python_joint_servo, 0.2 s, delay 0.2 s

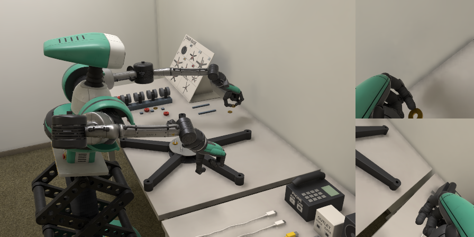R joints 65 135 -56 125 131 -46 -28, 354 -456 183, 0 0 -100, 96 27 0, 17, tips 16 24 106, 17 69 108, 6 44 75, -10 40 67, -19 34 62. L joints 98 17 -83 47 62 -59 34, 767 128 76, 0 1 -100, -100 2 0, 8, tips 18 -30 107, 18 -62 108, 6 -44 64, -10 -42 58, -21 -41 52. Torso joints 165. Base. Camera -128 -1450 954, 31 83 -46, 93 -37 -3
right.servo_j([1.141, 2.360, -0.972, 2.177, 2.287, -0.800, -0.494])
right.gripper.move(0.017)
right.move_thumb(0.016, 0.024, 0.106)
right.move_index(0.017, 0.069, 0.108)
right.move_middle(0.006, 0.044, 0.075)
right.move_ring(-0.010, 0.040, 0.067)
right.move_little(-0.019, 0.034, 0.062)
left.servo_j([1.707, 0.300, -1.441, 0.821, 1.088, -1.025, 0.589])
left.gripper.move(0.008)
left.move_thumb(0.018, -0.030, 0.107)
left.move_index(0.018, -0.062, 0.108)
left.move_middle(0.006, -0.044, 0.064)
left.move_ring(-0.010, -0.042, 0.058)
left.move_little(-0.021, -0.041, 0.052)
torso.move(0.165)
base.move(0.000, 0.000, 0.000)

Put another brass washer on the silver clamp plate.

right.servo_j([1.141, 2.359, -0.971, 2.175, 2.288, -0.801, -0.493])
right.move_thumb(0.017, 0.024, 0.107)
right.move_middle(0.006, 0.044, 0.074)
left.servo_j([1.735, 0.468, -1.436, 1.195, 1.177, -1.060, 0.559])
left.gripper.move(0.000)
left.move_thumb(0.017, -0.033, 0.105)
left.move_index(0.019, -0.058, 0.106)
left.move_ring(-0.011, -0.042, 0.057)
left.move_little(-0.021, -0.040, 0.053)
